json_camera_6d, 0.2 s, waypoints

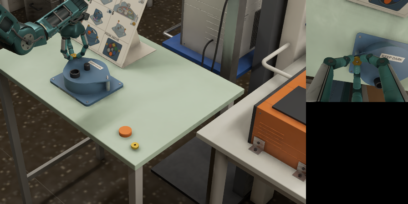R -296 -176 1896, -2 80 61, 48 54 -69, 18, tips 0 -17 151, 15 9 151, -15 9 152. Base. Camera 1979, 1 -79 -61
{"arm": {"position": [-0.296, -0.176, 1.896], "rotation": [0.876, -0.279, 0.392, 0.481, 0.538, -0.692], "gripper": 0.018, "thumb": [0.000, -0.017, 0.151], "index": [0.015, 0.009, 0.151], "middle": [-0.015, 0.009, 0.152]}, "base": [0.000, 0.000, 0.000]}

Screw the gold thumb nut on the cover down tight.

{"arm": {"position": [-0.296, -0.176, 1.896], "rotation": [1.000, 0.013, 0.008, -0.001, 0.607, -0.795], "gripper": 0.003, "thumb": [0.000, 0.002, 0.141], "index": [-0.011, -0.006, 0.133], "middle": [0.011, -0.006, 0.134]}, "base": [0.000, 0.000, 0.000]}
